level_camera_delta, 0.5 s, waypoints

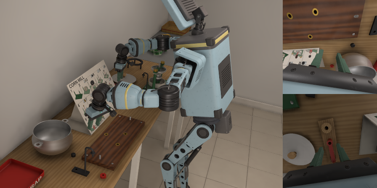R -53 929 1953, 0 100 0, -25 0 -97, 42. L -148 890 1304, -16 98 14, -64 1 -77, 42. Base. Camera 1020, 5 47 88, 99 -10 0

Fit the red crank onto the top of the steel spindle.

R499498500500500500500 L432566407501460504500 B500500500
